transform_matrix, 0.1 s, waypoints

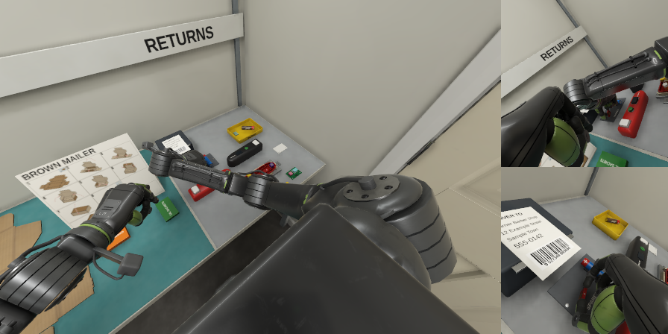R 576 -143 20, 22 2 -98, 28 -96 4, 10, tips 18 29 107, 19 63 108, 6 45 63, -10 42 56, -22 42 51. L 405 16 180, 33 -35 -88, -63 61 -48, 0, tips 21 -44 80, 17 -47 124, 6 -44 74, -10 -40 66, -22 -38 60. Base. Head -39 52. Camera 82 -46 594, 48 -39 -78, -62 -78 0
right matrix: 0.934 0.281 0.219 0.576 0.283 -0.959 0.020 -0.143 0.216 0.043 -0.975 0.020; gripper: 0.010; thumb: 0.018 0.029 0.107; index: 0.019 0.063 0.108; middle: 0.006 0.045 0.063; ring: -0.010 0.042 0.056; little: -0.022 0.042 0.051
left matrix: -0.700 -0.631 0.335 0.405 -0.714 0.608 -0.347 0.016 0.015 -0.482 -0.876 0.180; gripper: 0.000; thumb: 0.021 -0.044 0.080; index: 0.017 -0.047 0.124; middle: 0.006 -0.044 0.074; ring: -0.010 -0.040 0.066; little: -0.022 -0.038 0.060
base: 0.000 0.000 0.000
head: -0.673 0.900

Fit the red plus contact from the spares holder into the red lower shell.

right matrix: 0.935 0.282 0.216 0.576 0.284 -0.958 0.024 -0.143 0.214 0.039 -0.976 0.019; gripper: 0.000; thumb: 0.019 0.041 0.101; index: 0.020 0.051 0.102; middle: 0.006 0.044 0.063; little: -0.021 0.042 0.051
left matrix: -0.700 -0.631 0.335 0.406 -0.714 0.609 -0.346 0.017 0.014 -0.481 -0.876 0.180; thumb: 0.021 -0.044 0.081; index: 0.017 -0.048 0.125; middle: 0.006 -0.043 0.074; little: -0.022 -0.039 0.061
head: -0.667 0.899
